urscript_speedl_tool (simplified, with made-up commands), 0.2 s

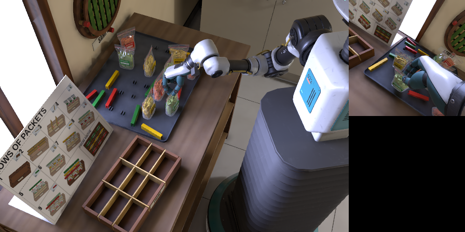R -2 1122 909, -7 96 -25, -97 -1 24, 0, tips 17 44 123, 21 58 123, 4 54 120, -10 40 67, -22 39 60. Base. Camera 2044, 0 82 58, 100 0 0

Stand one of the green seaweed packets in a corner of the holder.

speedl(in_tool([0.000, 0.000, 0.000, 0.00, 0.00, 0.00]), a=5)
rq_move(255)
set_thumb([-0.001, 0.018, -0.015])
set_index([0.000, 0.000, 0.000])
set_middle([0.001, -0.002, -0.006])
set_ring([0.000, 0.000, 0.000])
set_little([0.000, 0.000, 0.000])
set_base([0.000, 0.000, 0.00])
